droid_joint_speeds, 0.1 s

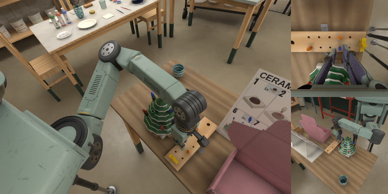R joints -19 108 76 129 68 89 -4, 456 -269 63, 0 0 -100, -95 31 0, 19. Torso joints 563. Base. Camera 217 -320 650, 49 40 -78, 51 -85 -11

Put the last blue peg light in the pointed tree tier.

[0.01, -0.04, 0.11, 0.05, 0.11, -0.07, -0.03, 0.84, 0.000, 0.000, 0.000, 0.00]
